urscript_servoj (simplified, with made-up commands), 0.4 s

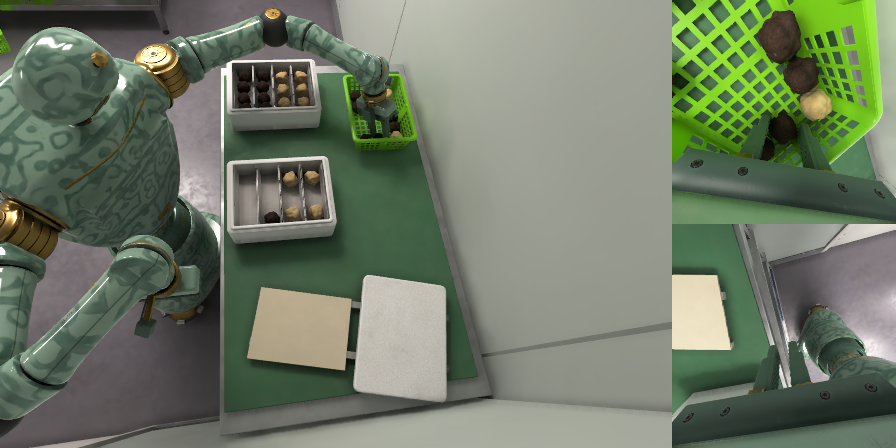R joints 121 51 -82 122 -115 127 88, 427 -205 159, 1 0 -100, -87 -50 -1, 14. L joints 109 62 -98 70 120 -78 99, 646 466 40, 36 -13 -93, 87 -32 38, 40. Torso joints 205. Base. Camera 720 -266 921, -8 41 -91, 92 38 9
right: servoj([2.1155, 0.8923, -1.4362, 2.1216, -2.0092, 2.2130, 1.5386])
right: rq_move(223)
left: servoj([1.9100, 1.0803, -1.7025, 1.2199, 2.1019, -1.3605, 1.7198])
left: rq_move(163)
set_torso([0.205])
set_base([0.000, 0.000, 0.0000])

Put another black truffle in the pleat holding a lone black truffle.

right: servoj([2.1151, 0.8933, -1.4365, 2.1214, -2.0093, 2.2124, 1.5376])
left: servoj([2.0112, 1.1215, -1.6771, 1.2828, 2.1500, -1.5111, 1.8030])
left: rq_move(166)
set_base([0.000, 0.000, -0.0003])
